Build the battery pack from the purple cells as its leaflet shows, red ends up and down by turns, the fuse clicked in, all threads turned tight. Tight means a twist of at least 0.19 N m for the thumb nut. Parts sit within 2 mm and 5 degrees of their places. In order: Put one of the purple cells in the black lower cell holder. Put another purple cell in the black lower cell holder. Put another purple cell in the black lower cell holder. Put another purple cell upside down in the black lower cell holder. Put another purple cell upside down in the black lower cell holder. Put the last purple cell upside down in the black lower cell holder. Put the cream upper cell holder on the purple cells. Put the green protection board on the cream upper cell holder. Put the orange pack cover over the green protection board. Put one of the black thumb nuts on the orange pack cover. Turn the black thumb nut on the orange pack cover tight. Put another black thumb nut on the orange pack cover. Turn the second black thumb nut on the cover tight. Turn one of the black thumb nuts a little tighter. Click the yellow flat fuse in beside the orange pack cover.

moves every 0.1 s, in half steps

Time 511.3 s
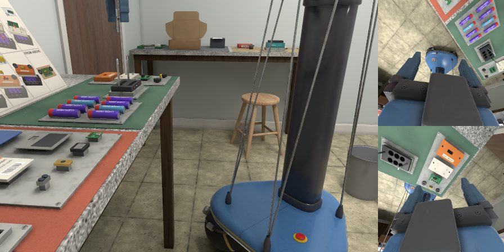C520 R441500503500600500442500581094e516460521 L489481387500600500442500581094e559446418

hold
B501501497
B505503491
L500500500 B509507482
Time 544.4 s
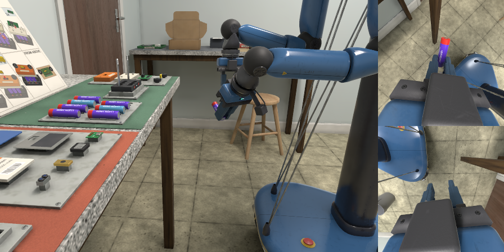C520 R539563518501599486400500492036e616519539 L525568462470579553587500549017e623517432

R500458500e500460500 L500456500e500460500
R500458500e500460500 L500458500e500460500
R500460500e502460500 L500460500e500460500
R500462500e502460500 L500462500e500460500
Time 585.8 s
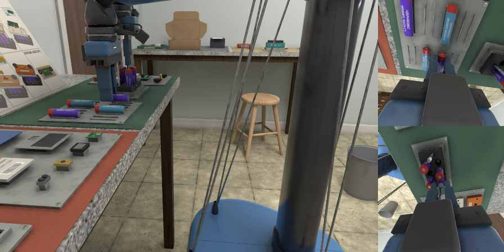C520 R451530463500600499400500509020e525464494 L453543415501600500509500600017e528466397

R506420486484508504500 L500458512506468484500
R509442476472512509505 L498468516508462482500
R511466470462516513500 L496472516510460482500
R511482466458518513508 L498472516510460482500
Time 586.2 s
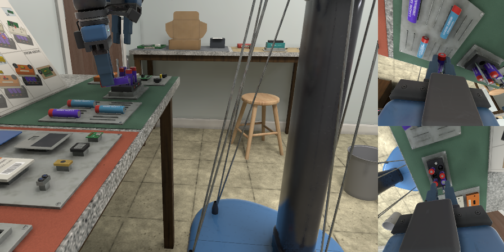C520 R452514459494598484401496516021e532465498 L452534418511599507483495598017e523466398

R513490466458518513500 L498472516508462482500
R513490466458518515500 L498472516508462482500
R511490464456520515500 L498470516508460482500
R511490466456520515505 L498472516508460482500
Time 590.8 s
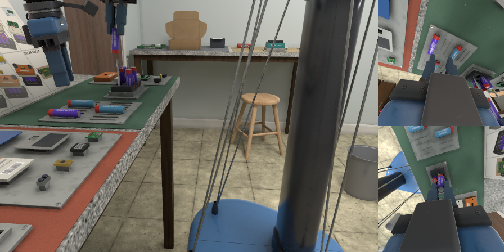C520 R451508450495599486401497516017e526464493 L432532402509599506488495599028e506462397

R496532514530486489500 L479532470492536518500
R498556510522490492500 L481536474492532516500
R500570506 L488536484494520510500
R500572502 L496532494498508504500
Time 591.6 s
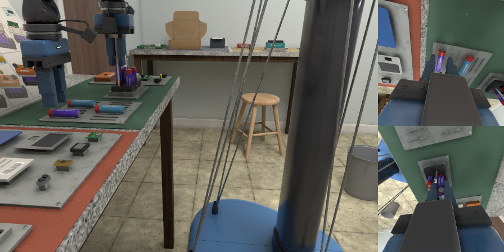C520 R450528452500600499400500510017e521462489 L429541398500600500509500600028e506462396

R502500500502500500500
hold
hold
hold
R500502500498500500500 L500504500
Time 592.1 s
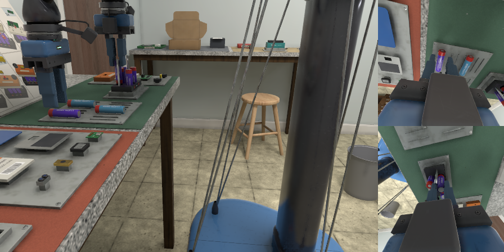C520 R450529452500600500400500510017e521462489 L429541398500600500509500600028e506462396

R500508500496500500500 L502508502
R500510500 L500508502
R500510500 L500508500
R500510498 L500508500
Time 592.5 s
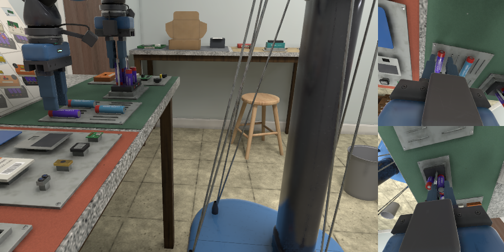C520 R450530453500600499400500510017e520462490 L429543398500600500509500600028e505462396

R500512498 L500510500
R500510498 L500508500
R500510498 L500508498
R500510498 L500508500
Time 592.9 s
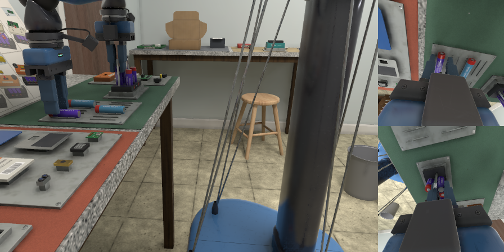C520 R450533452500600499400500510017e520462489 L429545398500600500509500600028e505461396

R500510500 L502508500
R500510500 L500508500
R500508500
hold
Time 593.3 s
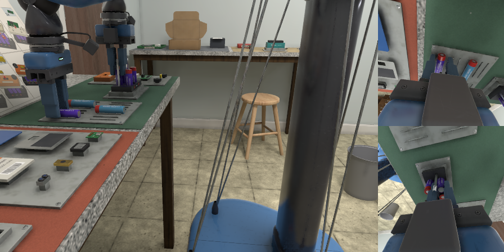C520 R450535452500600499400500510017e520462489 L429547398500600500509500600028e504461396

hold
R500504500500500500510 L500502500500500500485
R500504500500500500503
hold
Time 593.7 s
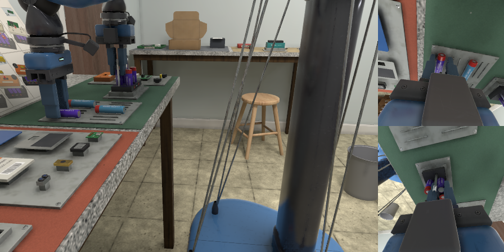C520 R450535452500600499400500510017e520462489 L429547398500600500509500600028e504461396

hold
hold
hold
L502498500500500500495
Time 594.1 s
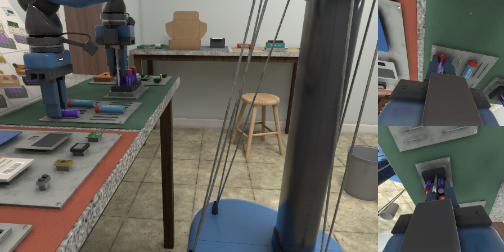C520 R450535452500600499400500510020e520462489 L429547398500600500509500600017e504461396

hold
L500500500
hold
hold
R500482500 L500484500
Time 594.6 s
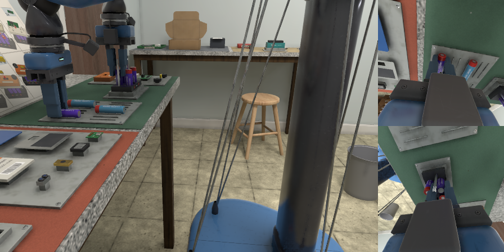C520 R450535452500600499400500510020e520462489 L429547398500600500509500600017e504461396

R500462500 L502470502500498500500
R502434498 L508458510502488494500
R504414498496502502500 L518452520504478488500
R506422494484506506500 L525456531506470484500
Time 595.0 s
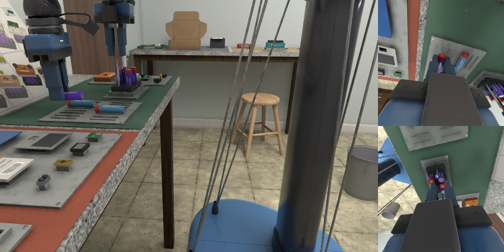C520 R450520452498600496401499511020e522462490 L431537401505600502497498600017e506462397

R510444488472512509505 L529468537508464482500
R512466484464516511500 L527472539510460482500
R512482480458518513507 L527472539510460482500
R514490480456518513500 L529472539510460480500
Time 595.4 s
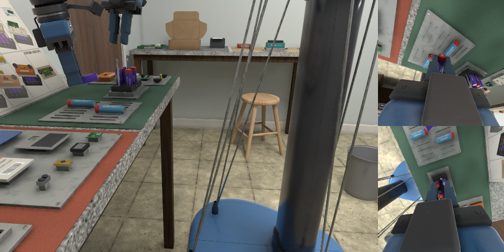C520 R453513448487594469403495524026e532465497 L438531410516598513466493594017e507462397

R514492482458518513510 L529472537508460480500
R512490482458520515500 L527470537508460482500
R512488482458518515503 L527470539510462482500
R514488484458518515500 L527472541510462480500
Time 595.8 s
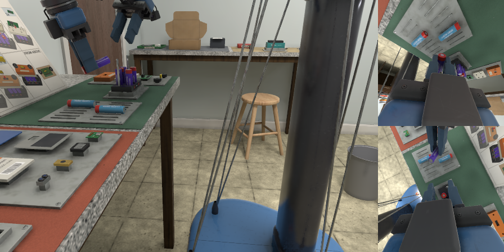C520 R456511444471578444408494539033e546467503 L444525418524594526439494579017e509463397

R512488484458518515500 L527472539510460480500
R510490482458518515500 L523472537508462482500
R506496478460516513503 L521476532508468484500
R495506470472512509500 L517480526506474488500
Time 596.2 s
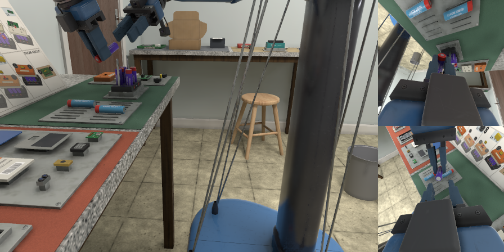C520 R458509441458557429414498551036e558466507 L449520425527589537421499562017e512464397

R485516464484508506500 L512486518506480492500
R481520466 L506492510504490494500
R485518474 L500498502
R490510484500500500500 L498500500500500500500
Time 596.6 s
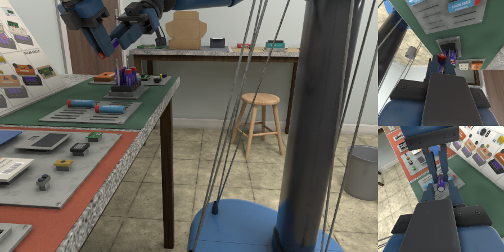C520 R454513433453550427416500554036e554466506 L450518427528587542416501554017e514464397

hold
hold
hold
hold
